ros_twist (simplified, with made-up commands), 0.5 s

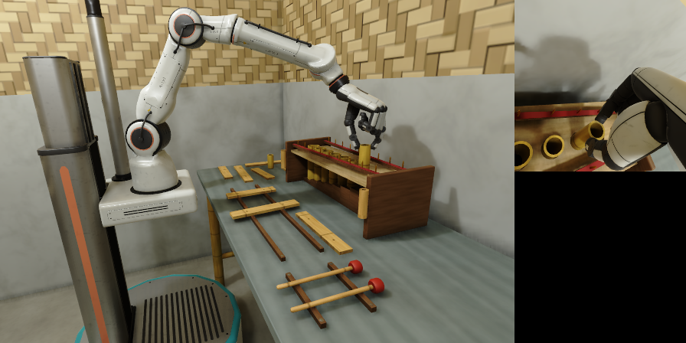R 716 -258 234, 2 -1 -100, 77 -63 2, 14, tips 21 42 176, 22 91 178, 9 63 90, -14 60 80, -31 59 72. Base. Camera 111 -1031 434, 28 91 -29, 95 -31 -4

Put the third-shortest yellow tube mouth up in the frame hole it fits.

twist: {linear: {x: 0.001, y: 0.000, z: -0.100}, angular: {x: 0.00, y: 0.00, z: 0.00}}
gripper: {position: 0.000}
thumb: {thumb_x: -0.002, thumb_y: -0.002, thumb_z: 0.000}
index: {index_x: 0.001, index_y: -0.003, index_z: -0.001}
middle: {middle_x: 0.000, middle_y: 0.002, middle_z: -0.002}
ring: {ring_x: 0.000, ring_y: 0.000, ring_z: 0.000}
little: {little_x: 0.000, little_y: 0.000, little_z: 0.000}
cmd_vel: {linear: {x: 0.000, y: 0.000}, angular: {z: 0.000}}
